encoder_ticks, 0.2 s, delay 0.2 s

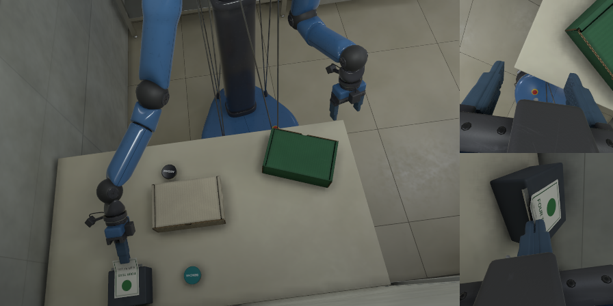R joints 40 31 50 44 -39 -146, 665 -583 98, 81 -12 -57, 56 -8 82, 0. L joints 6 -12 129 0 -101 0, 396 251 132, 26 3 -97, 11 -99 0, 80. Torso joints 737. Base. Camera 872 -226 1159, -39 5 -92, 27 96 -7
2505,2404,2614,2544,1606,386,0,2119,1908,3514,2047,894,2046,80,737,0,0,2048

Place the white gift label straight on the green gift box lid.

2504,2403,2633,2508,1582,420,0,2118,1907,3515,2046,893,2046,80,737,0,0,2048
